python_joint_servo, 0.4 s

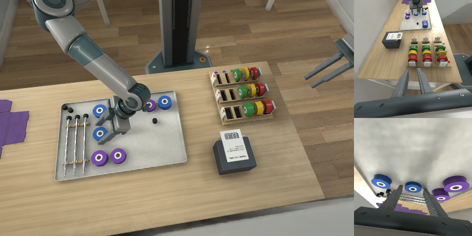R joints 96 40 -120 87 -115 93 -44, 672 -483 26, 4 -67 -74, 100 7 -1, 69. L joints 93 57 -92 79 -51 71 -68, 682 314 166, 9 -66 -74, -99 -12 -1, 28. Torso joints 655. Base. Camera 1021 -265 786, -42 10 -90, 20 98 2
right.servo_j([1.667, 0.705, -2.101, 1.512, -2.004, 1.626, -0.766])
right.gripper.move(0.069)
left.servo_j([1.617, 0.995, -1.613, 1.383, -0.884, 1.233, -1.181])
left.gripper.move(0.028)
torso.move(0.655)
base.move(0.000, 0.000, 0.000)

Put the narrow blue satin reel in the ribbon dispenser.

right.servo_j([1.666, 0.704, -2.107, 1.514, -2.003, 1.621, -0.761])
right.gripper.move(0.029)
left.servo_j([1.619, 0.995, -1.613, 1.382, -0.884, 1.235, -1.180])
torso.move(0.654)
